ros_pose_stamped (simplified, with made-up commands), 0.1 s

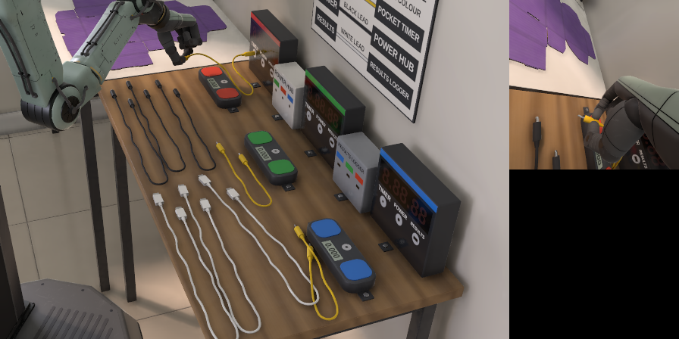R 274 526 846, 36 2 -93, 17 98 8, 0, tips 23 43 128, 25 66 131, 8 54 76, -13 52 67. Base. Camera 747 -1124 1702, -14 81 -57, 98 19 4
pose: {position: {x: 0.2742, y: 0.5257, z: 0.8457}, orientation: {x: 0.090, y: 0.979, z: 0.025, w: 0.180}}
gripper: {position: 0.0000}
thumb: {thumb_x: 0.0231, thumb_y: 0.0431, thumb_z: 0.1283}
index: {index_x: 0.0248, index_y: 0.0659, index_z: 0.1306}
middle: {middle_x: 0.0079, middle_y: 0.0536, middle_z: 0.0759}
ring: {ring_x: -0.0134, ring_y: 0.0522, ring_z: 0.0673}
base: {forward: 0.0000, left: 0.0000, turn_left: 0.000}

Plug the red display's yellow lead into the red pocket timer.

pose: {position: {x: 0.3079, y: 0.5225, z: 0.8538}, orientation: {x: 0.038, y: 0.951, z: 0.037, w: 0.303}}
gripper: {position: 0.0005}
thumb: {thumb_x: 0.0271, thumb_y: 0.0701, thumb_z: 0.1103}
index: {index_x: 0.0308, index_y: 0.0409, index_z: 0.1116}
middle: {middle_x: 0.0079, middle_y: 0.0536, middle_z: 0.0758}
ring: {ring_x: -0.0134, ring_y: 0.0523, ring_z: 0.0673}
base: {forward: 0.0001, left: 0.0000, turn_left: 0.000}
